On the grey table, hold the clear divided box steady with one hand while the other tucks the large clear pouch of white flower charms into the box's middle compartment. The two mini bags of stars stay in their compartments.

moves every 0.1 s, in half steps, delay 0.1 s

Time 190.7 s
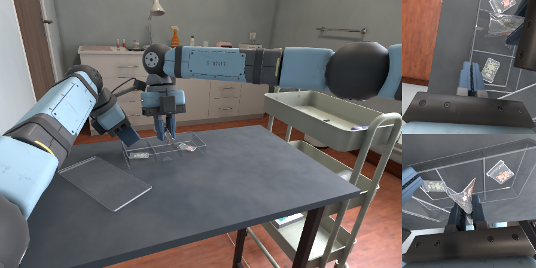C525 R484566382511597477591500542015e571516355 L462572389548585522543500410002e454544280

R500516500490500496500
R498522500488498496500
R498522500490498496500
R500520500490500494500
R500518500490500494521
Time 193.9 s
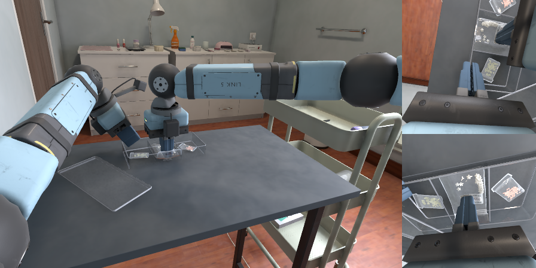C525 R483576382500600500590500543000e580520359 L462572389548585522543500410002e454544280

R500472504
R500452504
R498442504
R498450506
R496464506
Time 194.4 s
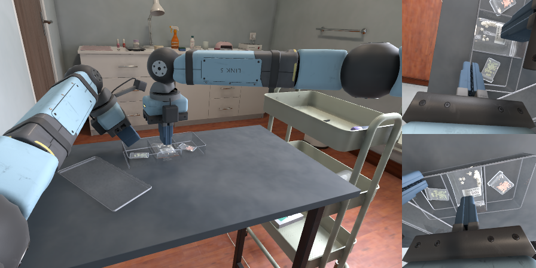C525 R483567383500600500590500543000e580515360 L462572389548585523543500410002e454544280

R498482504
hold
hold
R500500500500500502518 L500500500500500500516
hold
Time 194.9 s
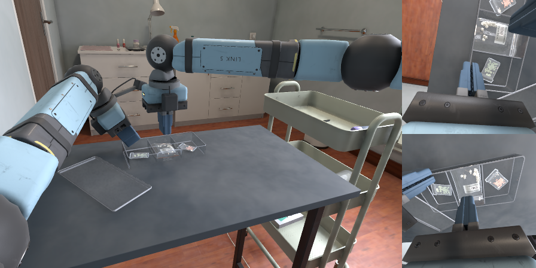C525 R482562384500600500590500543000e579512360 L462572389548585522543500409002e454544280

hold
hold
R502500500500500498540 L500498500
R516488495500500500540e518502509 L500480500
R534474489500500500540e543502519 L498458498500500500540
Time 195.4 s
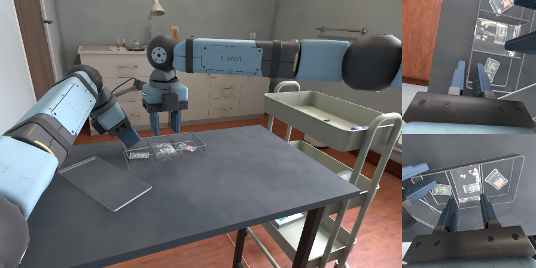C525 R484561384500600500591500542058e582513361 L461570389548585522543500409018e454544280

R552460484e559490526 L491438480500500500540
R561452480 L483432463500500500520
R555456482 L481446459
R542470487 L485462466
R522486493 L491482482
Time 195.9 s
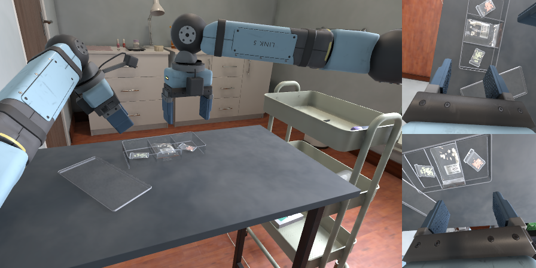C525 R497551380500600500590500543080e595510367 L458556381547585523543500410060e447544276

hold
hold
L500500500
hold
hold
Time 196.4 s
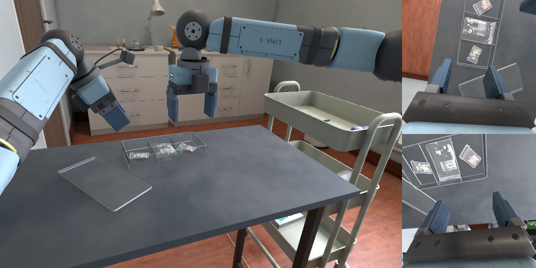C525 R499550379500600500590500543080e598509368 L457554380548585522543500410060e446545274

hold
hold
hold
hold
hold
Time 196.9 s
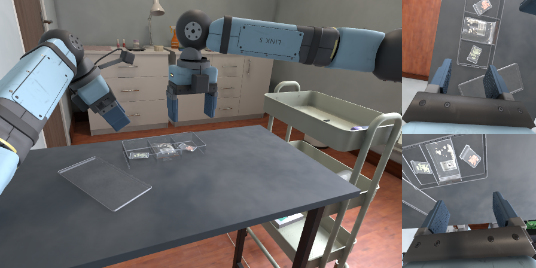C525 R499550379500600500590500543080e598509368 L457554380548585522543500410060e446545274

done
